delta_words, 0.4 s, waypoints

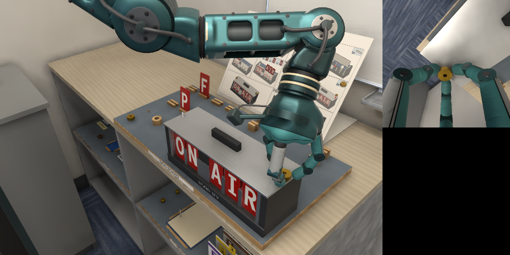R 147 401 424, 2 100 -1, 59 0 81, 25, tips 0 -22 152, 18 10 152, -17 10 152. Base. Camera 555, -3 57 82, 100 6 0

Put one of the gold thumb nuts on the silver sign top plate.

R left 1 near 2 ccw 46 tipleft 1 open 1t500501499i500500500m499501500 B500500500
